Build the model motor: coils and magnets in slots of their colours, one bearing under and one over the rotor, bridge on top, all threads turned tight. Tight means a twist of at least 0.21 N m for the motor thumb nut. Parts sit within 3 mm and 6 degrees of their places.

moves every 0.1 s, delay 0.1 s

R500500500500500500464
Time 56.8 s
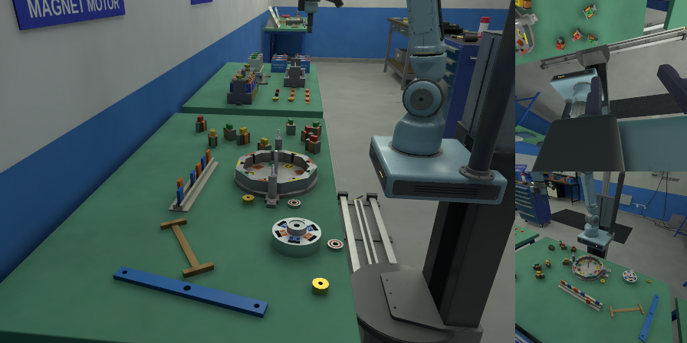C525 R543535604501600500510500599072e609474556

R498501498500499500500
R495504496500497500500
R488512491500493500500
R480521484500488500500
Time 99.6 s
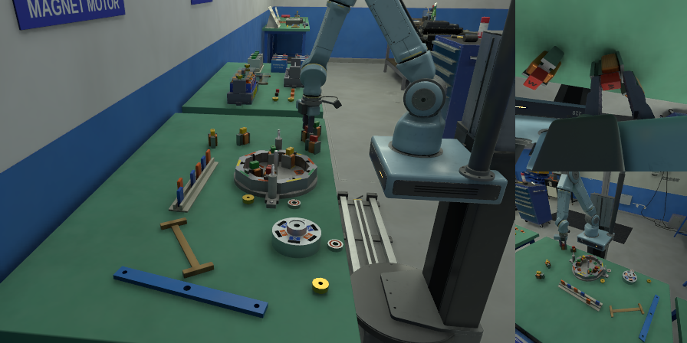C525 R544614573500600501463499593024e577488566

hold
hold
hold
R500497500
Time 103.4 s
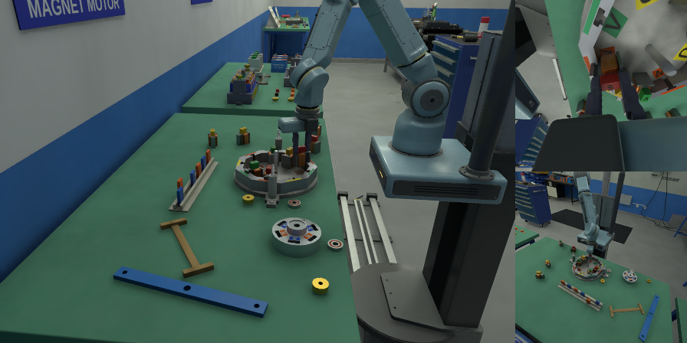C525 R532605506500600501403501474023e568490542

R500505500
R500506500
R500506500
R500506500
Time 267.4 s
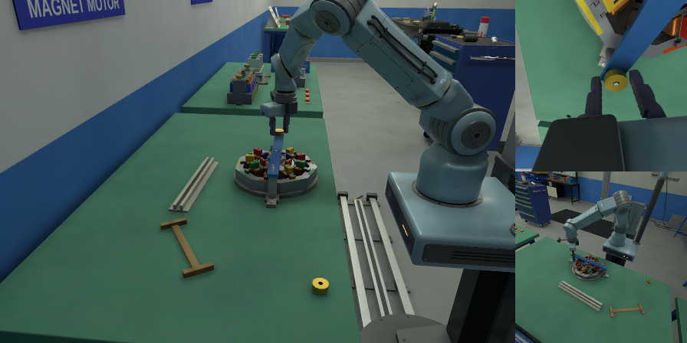C525 R520602537501600500421501439037e542507471

R492500504500443500500
R491500502499442500500
R491500500499443500500
R491500498500442500500
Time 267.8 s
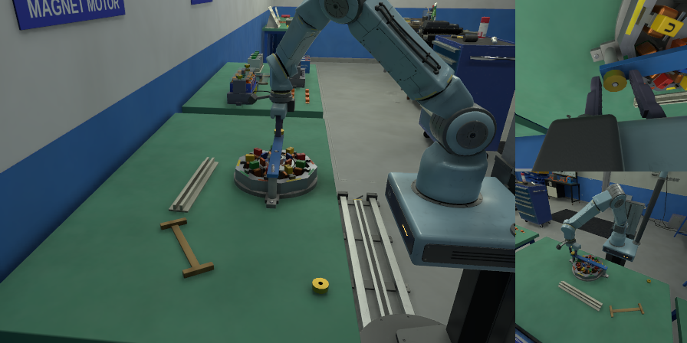C525 R516602539501600500496500400037e548502481

R492500496500443500500
R493500495500443500500
R495499494500443500500
R496500492500442500500
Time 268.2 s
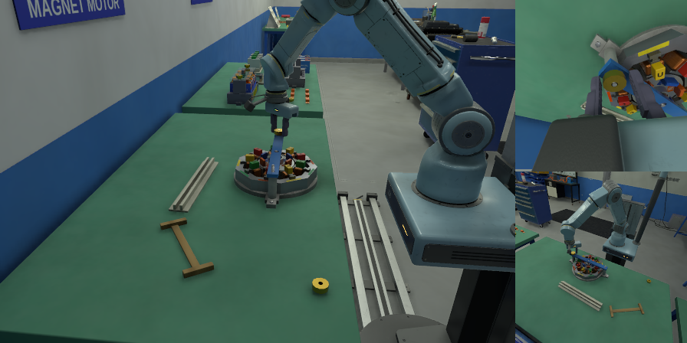C525 R513602537501600500575500434037e553499489

R498500491500442500500
R500500491500443500500
R502500491500443500500
R504500492500443500500
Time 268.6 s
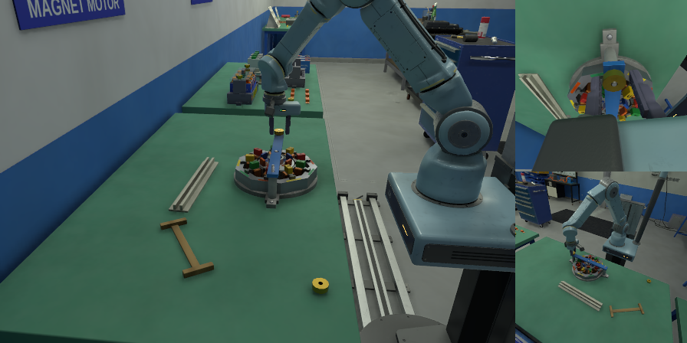C525 R512602534500600500599500517037e558496495

R505500493500442500500
R507500494500442500500
R508500496500442500500
R508500498500443500500
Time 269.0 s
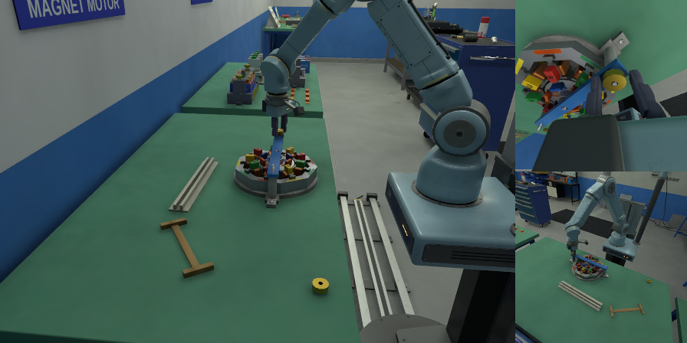C525 R514602531500600500550500587037e564494501

R509500499500443500500e516498520
R509500501500443500500
R509500504500442500500
R507501505500442500500
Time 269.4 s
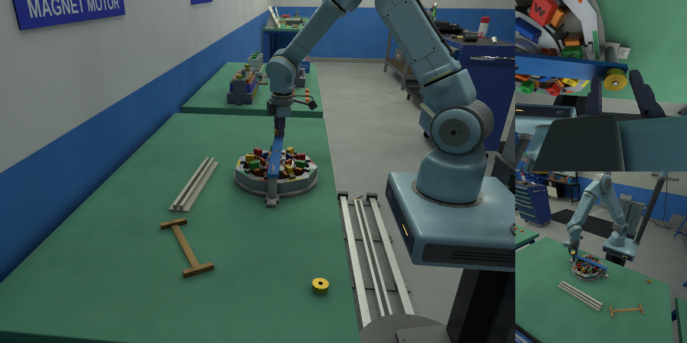C525 R517602530500600500465500594037e571493509

R506500506500443500500
R504500508500444500500
R502500508500445500500
R501500508500446500500
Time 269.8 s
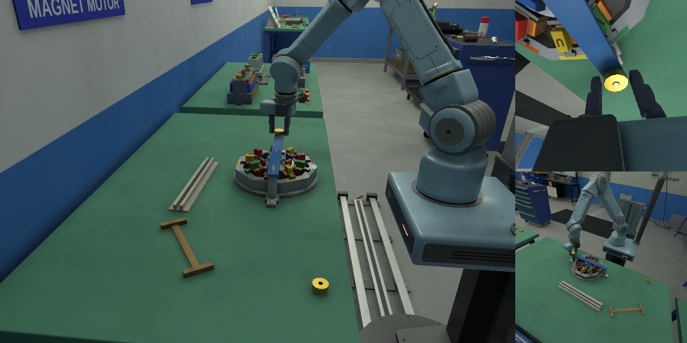C525 R520602533500600500406500533037e577494517

R500500508499451500500
R497500506499462500500
R496501503500475500463
R497500500500487500500
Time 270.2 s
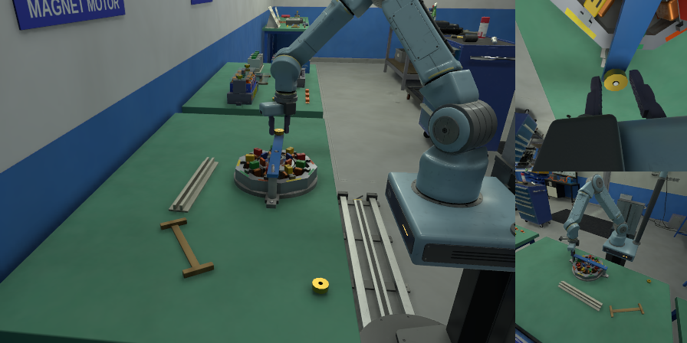C525 R520602536500600500407500462037e580497524

R499500500500496500500
hold
hold
hold
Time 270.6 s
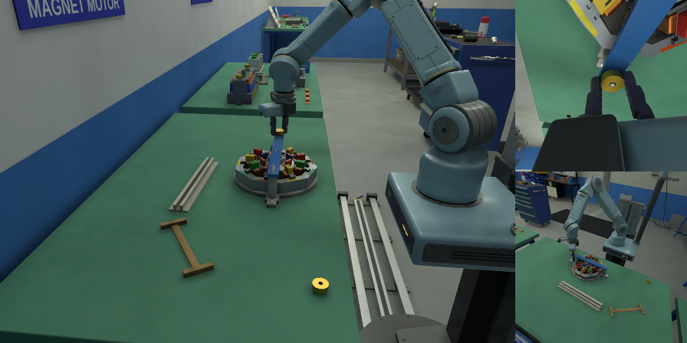C525 R519602536500600500413500451029e580498525

R501500500500504500500
R501500498500517500500
R501500497500531500500
R501500495500543500500
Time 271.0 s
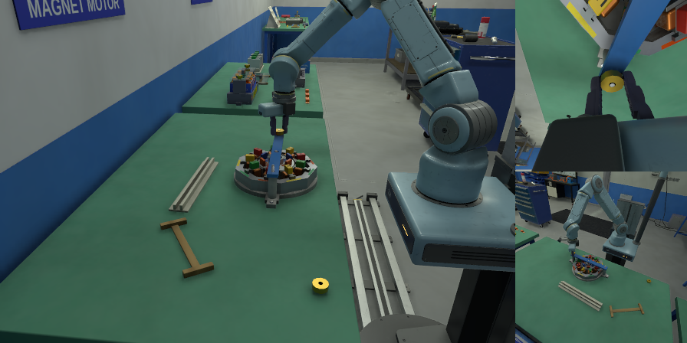C525 R519602536500600500408500461028e580498524

R500500494500551500500
R499500494500554500500
R498500495500554500500
R497500495500556499500
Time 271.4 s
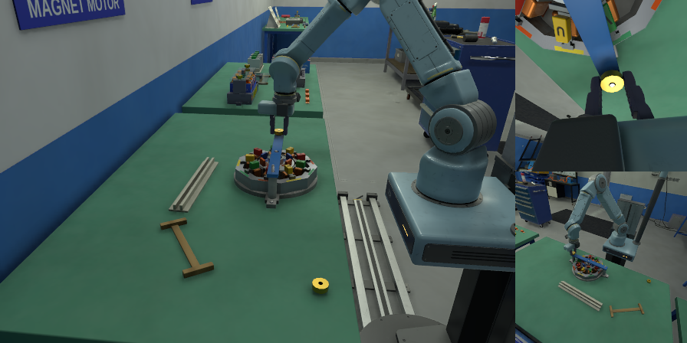C525 R519602533500600500406500533028e576495517

R496500496500558499500
R495500497501557499500
R494500498500557499500
R493500499500557500500
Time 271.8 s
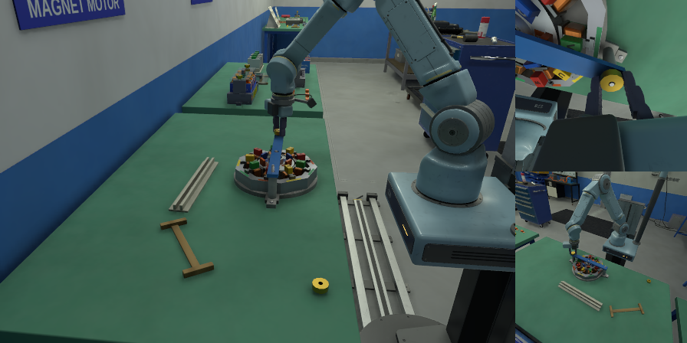C525 R517602531500600500464500593027e570493509

R493500501500557500500
R493500502500557499500
R494500504500557499500
R495500505500558500500
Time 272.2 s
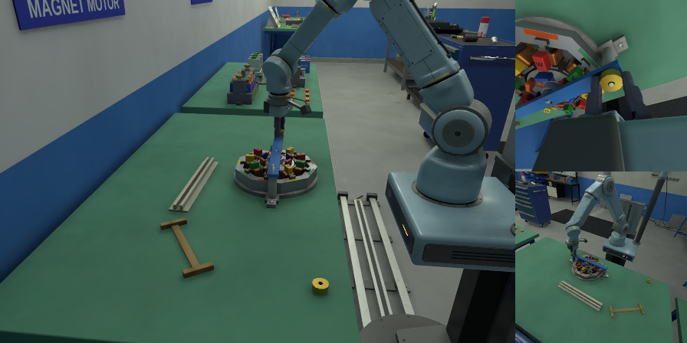C525 R514603531500600500548500588027e564494501

R496500507500557500500e489505488
R497500508500557500500e489505489
R499500508500558500500e488505488
R501500508500557499500
